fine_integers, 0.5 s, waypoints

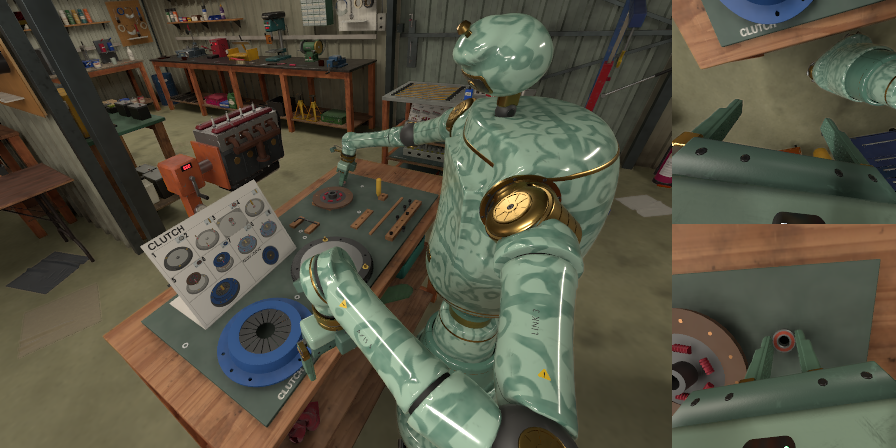R 476 -635 31, 23 -6 -97, -27 -96 0, 31. L 344 351 207, 0 1 -100, -79 -62 0, 110. Base. Camera 266 664 750, 16 -79 -59, -99 -15 -7
47595,-63547,3127,30571,-4213,3753,3090,34381,35074,20707,-28213,13750,99,11000,0,0,0

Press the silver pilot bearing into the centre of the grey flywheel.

47447,-61848,5406,30560,-4219,3753,0,34399,35087,20695,-28215,13752,101,11000,6,-1,4
